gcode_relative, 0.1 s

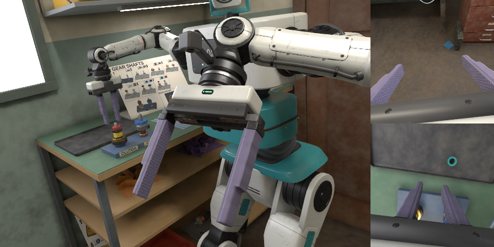R 265 -523 100, 0 0 -100, -99 -11 0, 41. L 511 319 210, 69 20 -69, 29 -96 0, 128. Base. Camera 687 615 429, -53 -78 -31, -79 59 -14

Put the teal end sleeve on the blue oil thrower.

T1 G91 G1 X-8.4 Y-12.6 Z-8.0
